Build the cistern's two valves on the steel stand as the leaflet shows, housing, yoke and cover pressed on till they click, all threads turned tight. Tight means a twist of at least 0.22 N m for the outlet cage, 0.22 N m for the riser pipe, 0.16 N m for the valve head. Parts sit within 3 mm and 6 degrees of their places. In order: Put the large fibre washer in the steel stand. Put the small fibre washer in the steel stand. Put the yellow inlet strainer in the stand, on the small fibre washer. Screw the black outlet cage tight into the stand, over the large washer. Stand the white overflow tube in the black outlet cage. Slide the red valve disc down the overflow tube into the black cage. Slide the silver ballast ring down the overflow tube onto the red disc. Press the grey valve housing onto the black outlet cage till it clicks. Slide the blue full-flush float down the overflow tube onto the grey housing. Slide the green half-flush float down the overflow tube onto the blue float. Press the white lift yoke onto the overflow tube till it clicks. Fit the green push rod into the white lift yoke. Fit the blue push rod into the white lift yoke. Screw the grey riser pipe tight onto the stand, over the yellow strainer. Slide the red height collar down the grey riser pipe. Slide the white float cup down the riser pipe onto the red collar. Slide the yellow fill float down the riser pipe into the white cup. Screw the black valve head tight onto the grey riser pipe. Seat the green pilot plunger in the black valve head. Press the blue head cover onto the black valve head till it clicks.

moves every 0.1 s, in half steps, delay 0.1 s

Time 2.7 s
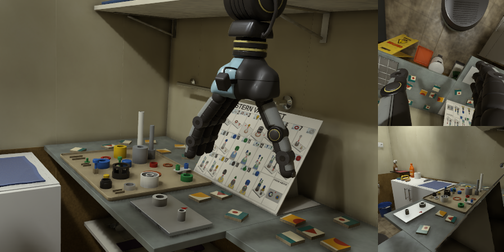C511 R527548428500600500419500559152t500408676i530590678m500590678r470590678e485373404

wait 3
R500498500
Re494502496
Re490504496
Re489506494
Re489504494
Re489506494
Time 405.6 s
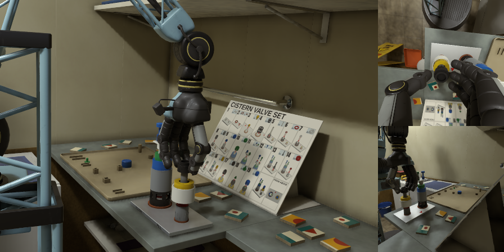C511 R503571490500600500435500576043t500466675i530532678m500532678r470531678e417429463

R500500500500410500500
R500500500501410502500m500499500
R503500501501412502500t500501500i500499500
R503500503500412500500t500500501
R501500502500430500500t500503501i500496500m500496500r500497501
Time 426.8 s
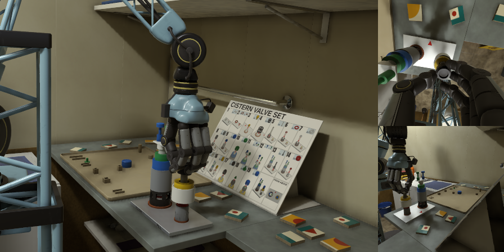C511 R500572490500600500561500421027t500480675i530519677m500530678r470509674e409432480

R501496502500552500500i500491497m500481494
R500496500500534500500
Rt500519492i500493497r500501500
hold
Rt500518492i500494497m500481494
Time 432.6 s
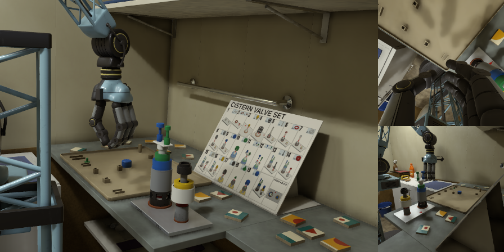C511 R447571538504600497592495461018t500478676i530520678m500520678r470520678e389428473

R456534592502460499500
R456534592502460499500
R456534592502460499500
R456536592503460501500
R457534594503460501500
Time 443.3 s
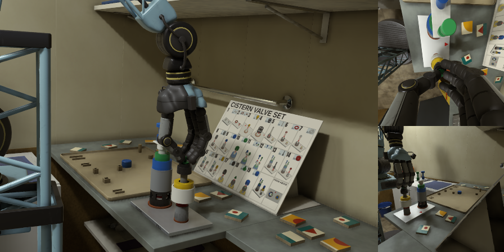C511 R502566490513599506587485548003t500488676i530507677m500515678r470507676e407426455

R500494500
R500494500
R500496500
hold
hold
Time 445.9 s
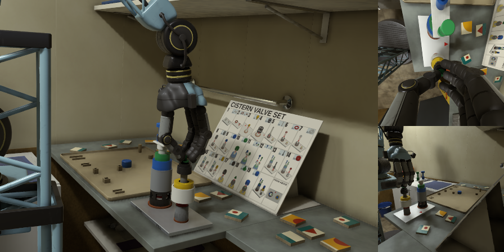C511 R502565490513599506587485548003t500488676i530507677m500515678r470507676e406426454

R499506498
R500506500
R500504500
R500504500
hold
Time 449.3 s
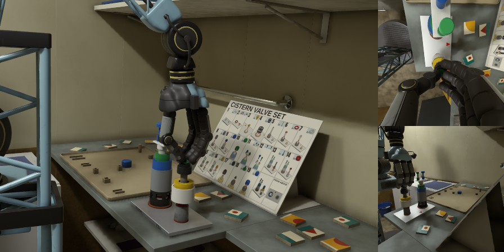C511 R502566490509599504587490548003t500488676i530507677m500515678r470507676e408427458

R500502500
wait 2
Rt500502499m500494498
Rt500501500m500499500
Rt500499500i500501500m500501500r500501500
Rt500499500
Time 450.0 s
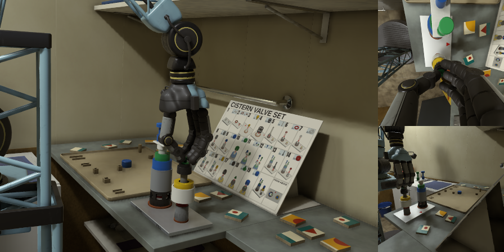C511 R502566490509599504587490548004t500488676i530507677m500515679r470507676e409427458

Rt500498500i500502500m500500499r500502500
Rt500498500i500502500m500500499r500502500
Rt500493500i500506500m500504499r500506500
Rt500488501i500509501m500507500r500510501
Rt500487501i500509501m500506500
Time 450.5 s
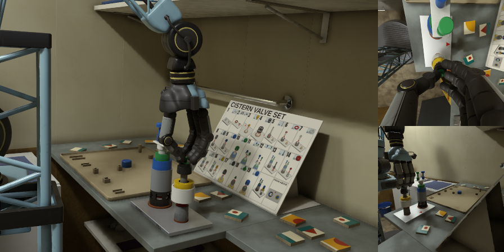C511 R502566490509599504587490548007t500488675i530509677m500517678r470508676e409427458

Rt500494500m500502500r500507501
Rt500499500m500499500
Rm500497500r500502501
Ri500501500m500497500
Rt500501500
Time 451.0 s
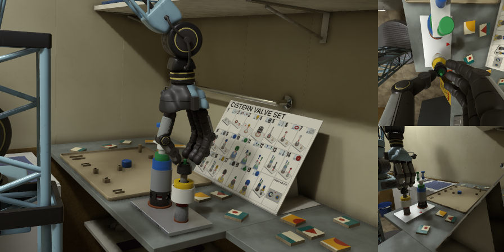C511 R502566490509599504587490548022t500477676i530519678m500522678r470519678e409427458

hold
hold
R500490500
R500480500t500498500i500502500m500502500r500502500
R499466503t500495500i500506500m500505500r500506500
R495460509t500491500i500509500m500509500r500509500
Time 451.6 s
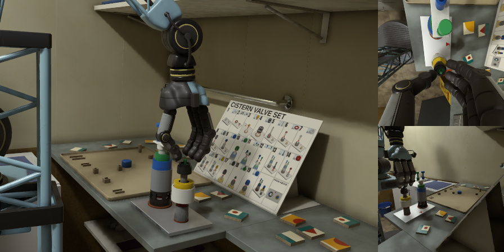C511 R502563490509599505587490548020t500477676i530520678m500520678r470520678e408426457

R484460528t500489500i500511500m500511500r500511500
R469470550t500489500i500510500m500511500r500510500
R456484572m500507500
R449496586500502500500
R448504593
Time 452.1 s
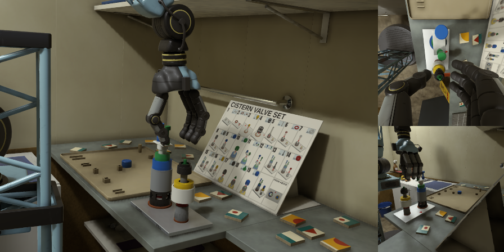C511 R495556501509599504587490548046t500464676i530533678m500534678r470534678e403425451

R446508594
R448514593
R450520594
R453524595503502501500
R455528595
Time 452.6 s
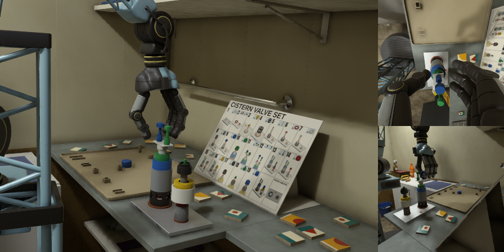C511 R481559525509599504588490547048t500463676i530534678m500534678r470534678e402426458

R456534592
R458540591
R462542592500502500500
R462544592
R464544591
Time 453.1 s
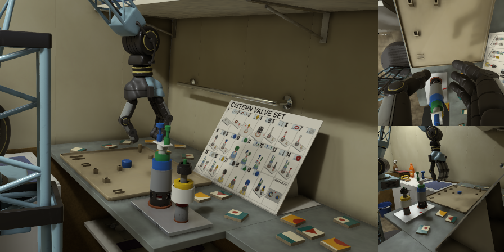C511 R472568546509600504588490546048t500463676i530534678m500534678r470534678e402430475

R462544592
R464544591504502498500
R462546592
R462546592
R464544591
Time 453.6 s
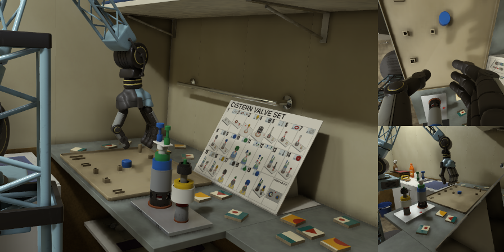C511 R461580572510599504589490544048t500463676i530534678m500534678r470534678e401437496

R464544591503502501500
R463544589
R468542580
R472536572
R476528558502500499500
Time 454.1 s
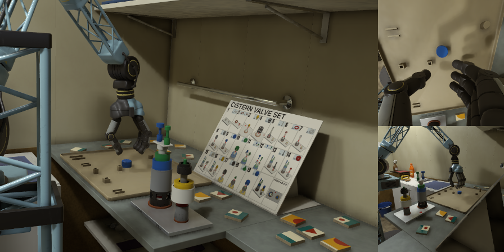C511 R453590592509599504590490543048t500463676i530534678m500534678r470534678e398448514

R482522544
R488514529
R494508518
R497504508
hold
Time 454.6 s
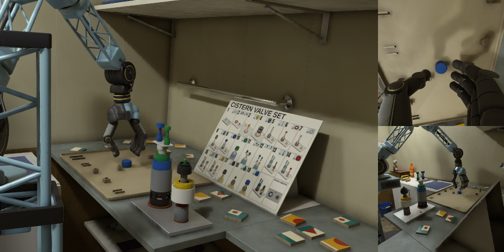C511 R448596603510599504590489543048t500463676i530534678m500534678r470534678e396454522

hold
R500498500500502500500
R500500500
hold
hold
hold
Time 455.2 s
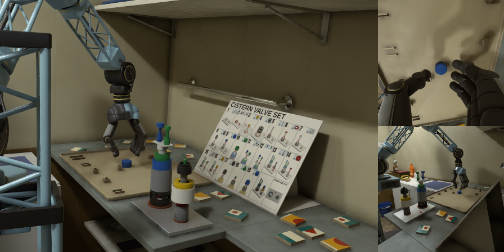C511 R448596603510599504590489542048t500463676i530534678m500534678r470534678e396454522

R500506500
R499514498
R499526498
R500534500
R500536500
R500530500
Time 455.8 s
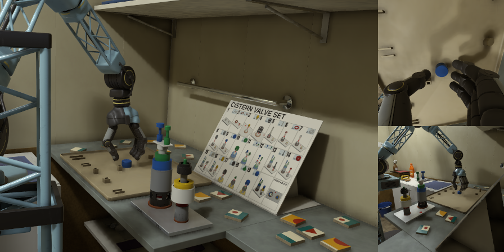C511 R448600603510599504590489542048t500463676i530534678m500534678r470534678e397456525

R499520498
R499512498
hold
hold
hold
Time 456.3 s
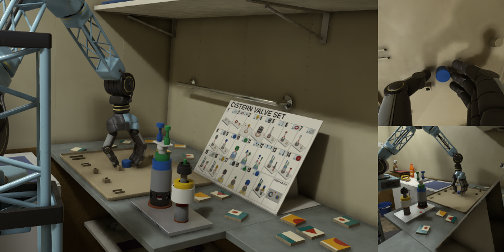C511 R448605603509599504590490542048t500464676i530534678m500534678r470534678e397458527

R502500499t500501500i500498500m500498500r500498500
Rt500505500i500495500m500495500r500494500
Rt500508500i500492500m500491500r500491500
Rt500511500i500490500m500489500r500489500
Rt500511500i500489500m500488500r500488500
Rt500501500i500488500m500499500r500493500
Rt500509496i500497498m500494497r500497498
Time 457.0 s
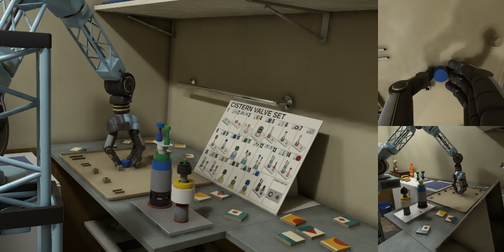C511 R448605603510599504590489542032t500472676i530522678m500527679r470521679e397458527

Rt500520492i500495497m500487495r500494496
Rt500529487i500492495m500482493r500489494
Rt500525489m500480493r500491496
Rt500523491i500493498m500473492r500492498
Rt500519493m500469491
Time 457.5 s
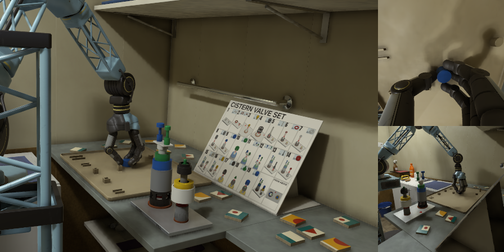C511 R448605603510599504590489542029t500480673i530512674m500533679r470511673e397458527

hold
Rt500518493i500498500m500466490r500498500
R500494500
R500484500t500520492i500498500m500466489r500498500
R506468493
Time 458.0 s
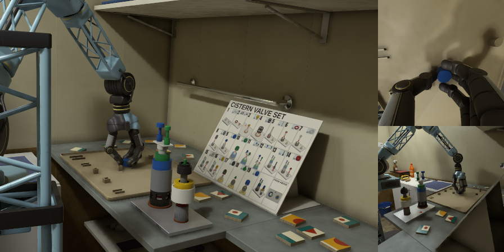C511 R448604603510599504590489542029t500481674i530508673m500533680r470506673e397458527

R516452480
R533444460t500521491i500498500m500465489r500498500
R551442440
R562444426m500464488
R565446421
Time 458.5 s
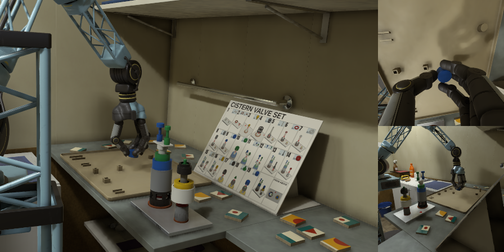C511 R454594595510599505590489542029t500481674i530506673m500534680r470504673e399451518

R565450421
R565452421
R566452420
R568452418
R566452418498502501500
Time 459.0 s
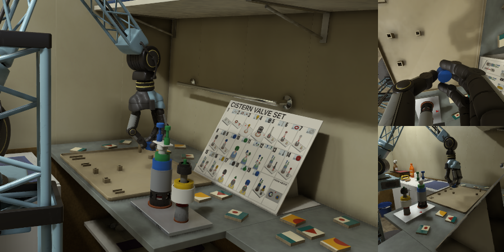C511 R473579573510599505590489542029t500482674i530505673m500534680r470504673e405441502

R566454420
R566454420i500499499m500462487
R566454418
R565456417
R563458413
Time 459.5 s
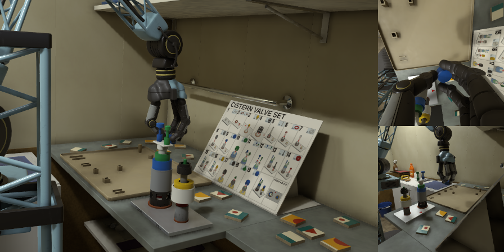C511 R490568553509599505590490542029t500481674i530505672m500534680r470504673e410435489

R560460410
R557462407
R551468403
R545472399
R534480395t500520492
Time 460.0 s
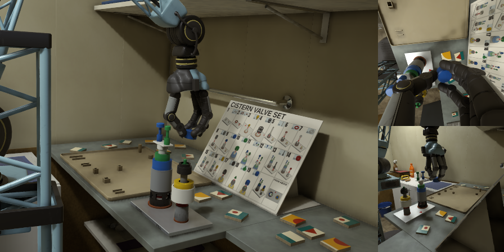C511 R505558530509599505590490542029t500481674i530505672m500534680r470504673e413431476

R526488390
R514498388
R503506388500502500500
R494512392
R489516401
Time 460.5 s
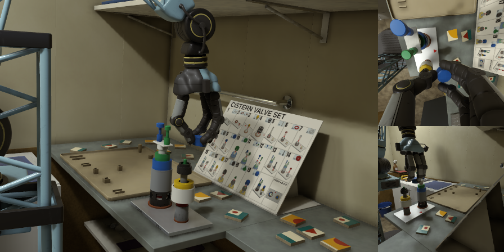C511 R509557502509599505591489541029t500481675i530505672m500533680r470504673e412428463

R490516418m500462486r500499499
R490516435
R493512453498502501500
R495508472
R498502486
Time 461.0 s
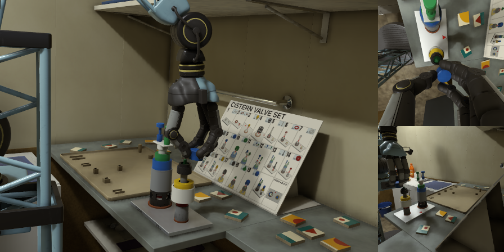C511 R507561484509599505591489540029t500480675i530505672m500533680r470503672e409426455

R501500491
R500500494
hold
hold
hold
hold
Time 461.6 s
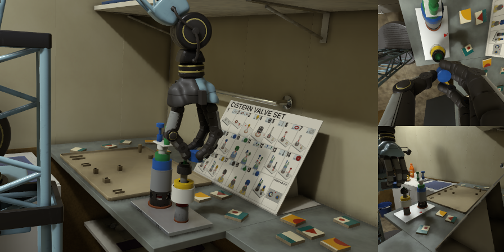C511 R507561482509599504591490540029t500480675i530505672m500533680r470503672e409426455

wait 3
R496500506501500497500
R489502511500500496500
R478502520503500492500
R472502527504500490500
R472502527504500490500t500520492m500461485
R478502524503500492500
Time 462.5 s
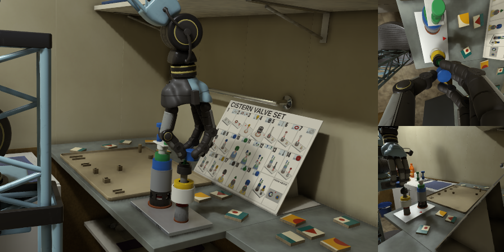C511 R504562485513599506590486540029t500480675i530505672m500533680r470503672e405425450

R486510514
R493518505
R498518501
R500514500
R500508500
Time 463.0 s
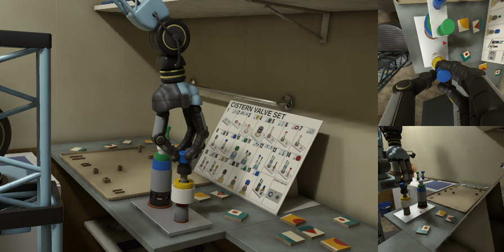C511 R500565489518598507590481540029t500480675i530505672m500532680r470503672e404425449

R500508500
R500506500
R500506500
hold
hold
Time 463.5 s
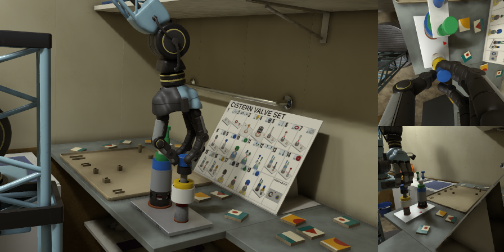C511 R500566489517598508590481540029t500480675i530505672m500532680r470503672e405425451

hold
hold
R500502500
R500506500
hold
hold
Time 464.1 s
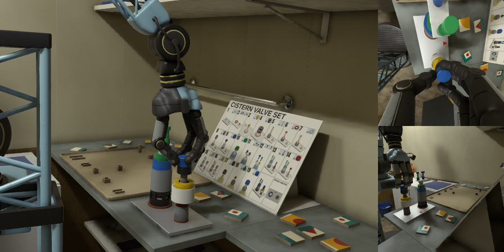C511 R500567489517598508590481540029t500480675i530505672m500532680r470503672e405425451

hold
R499506498
R499508498
R497512499
R497516499500500500500
R497518499
R497518499
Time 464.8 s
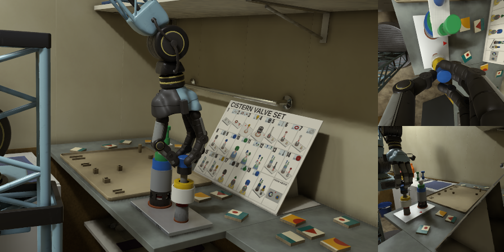C511 R500568489518598508590480540029t500480675i530505672m500532680r470503672e405425451

R497518499t500527487m500469491
R497518499
R499518498
hold
hold
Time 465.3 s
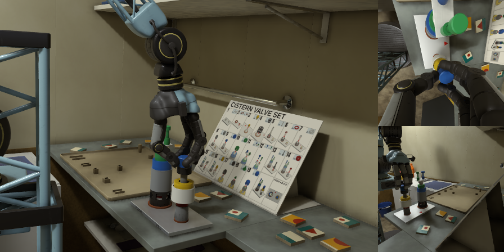C511 R499569489518598508589480540028t500485672i530505672m500536681r470503672e406425452

Rt500521490
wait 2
R505510502
hold
R505506502
R504500500
R504498500
R504496500
R503496501
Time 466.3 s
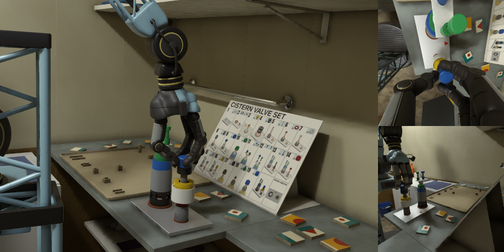C511 R499568489518598508590481540028t500485673i530505672m500536681r470503672e405426451

R503496501
hold
R503496501
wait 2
R503500501t500512495m500482496
R503502501t500501500m500499500
R503502501t500499500i500501500m500501500r500501500
hold
Rt500500499i500502500m500500499r500502500
Rt500499499i500502500m500501499r500502500
Rt500495500i500506501m500504499r500506501
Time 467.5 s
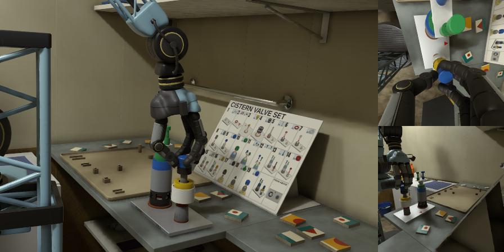C511 R500568489518598508590481540033t500482673i530505672m500538681r470504672e406425452

Rt500488502i500517504m500504499r500518504
Rt500481503i500522505m500504498r500524505
R500498500t500486502i500520504m500501498r500522504
R500490500t500492501i500513502m500498498
R500478500i500507501m500497499r500507501
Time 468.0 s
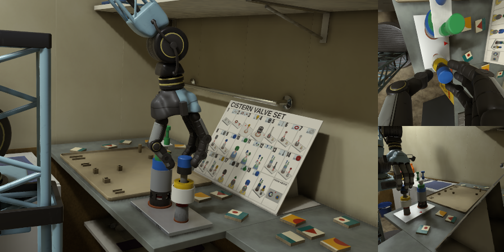C511 R500568489518598508590481540052t500467675i530526677m500542679r470526677e406426452

R499460498m500496500r500504501
R498448496m500496500
R497446493498500505500
R489450485494500511500i500501500m500497500
R484450472492500518500m500497500
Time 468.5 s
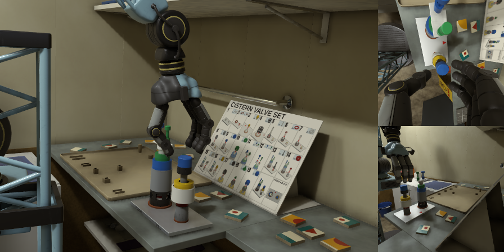C511 R500560488518598508590481540050t500465675i530533678m500538678r470533678e401425444

R476448464491500521500m500497500
R476452464492500518500
R480462472493500514500
R485476480496500510500
R489486489497500508500
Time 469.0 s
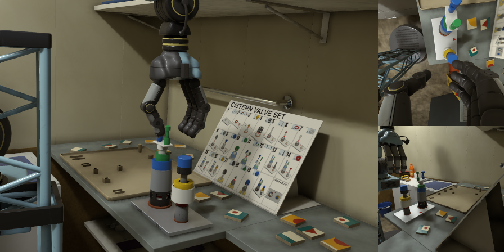C511 R494547480503600502591496541046t500465675i530533678m500534678r470533678e398424438

R495494498
R498498501
hold
hold
hold
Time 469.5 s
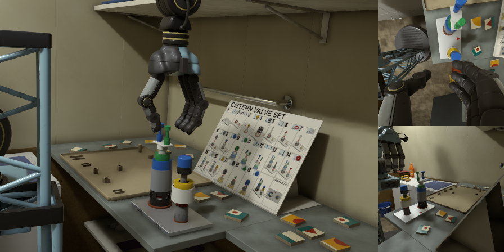C511 R493545479500600500591500541046t500465675i530533678m500534678r470533678e398424437

hold
hold
hold
hold
hold
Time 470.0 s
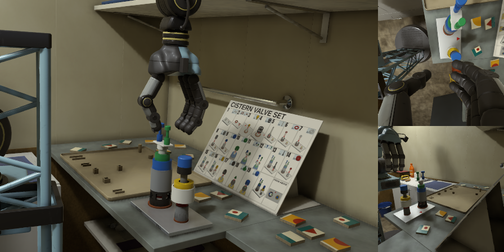C511 R493545479500600500591500541046t500465675i530533678m500534678r470533678e398424437

done
